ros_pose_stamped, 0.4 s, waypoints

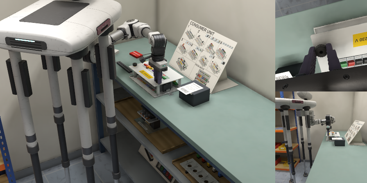R 316 -349 95, -1 0 -100, 64 76 0, 23. Base. Camera -1425 -893 1077, 81 31 -50, 34 -94 -3
pose: {position: {x: 0.3157, y: -0.3491, z: 0.0948}, orientation: {x: -0.343, y: -0.939, z: 0.001, w: 0.003}}
gripper: {position: 0.0227}
base: {forward: 0.0000, left: 0.0000, turn_left: 0.000}

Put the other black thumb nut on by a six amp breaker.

pose: {position: {x: 0.3179, y: -0.3493, z: 0.0948}, orientation: {x: -0.727, y: -0.687, z: 0.003, w: -0.001}}
gripper: {position: 0.0142}
base: {forward: -0.0001, left: -0.0001, turn_left: 0.000}
